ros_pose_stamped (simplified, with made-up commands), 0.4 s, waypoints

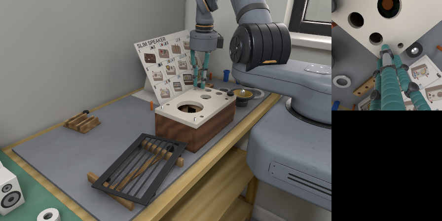R 511 -263 134, 0 1 -100, 2 100 1, 23. Base. Camera 20 584 524, 55 -70 -47, -79 -62 0
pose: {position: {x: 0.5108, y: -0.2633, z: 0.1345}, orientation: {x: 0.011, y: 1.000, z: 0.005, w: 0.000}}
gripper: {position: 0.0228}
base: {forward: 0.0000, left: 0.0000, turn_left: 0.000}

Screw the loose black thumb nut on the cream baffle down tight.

pose: {position: {x: 0.5122, y: -0.2635, z: 0.1345}, orientation: {x: 0.279, y: 0.960, z: 0.002, w: -0.002}}
gripper: {position: 0.0378}
